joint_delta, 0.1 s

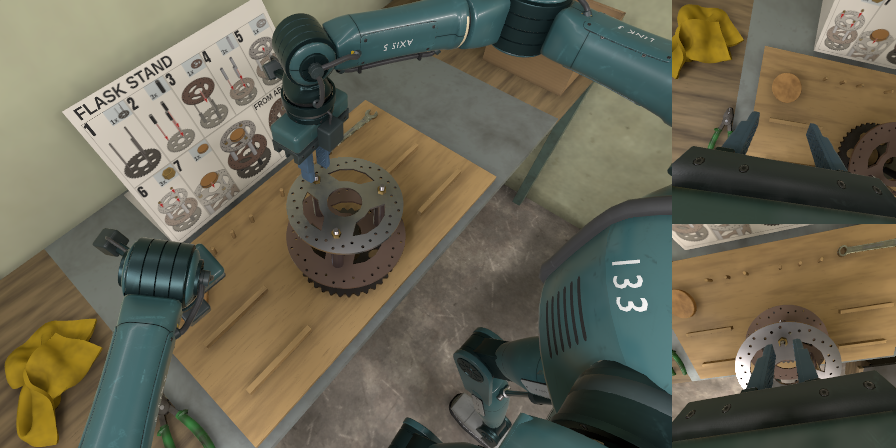R joints 88 10 -84 75 -94 95 60, 507 -3 211, 1 0 -100, 7 -100 0, 26. L joints 78 59 -81 109 -113 76 49, 509 269 169, 37 -1 -93, -4 -100 -1, 66. Torso joints 424. Base. Camera 185 280 724, 38 -37 -85, -74 -67 -3

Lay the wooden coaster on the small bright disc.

R512574517596487510534500 L471455489397494426391526 B500500500
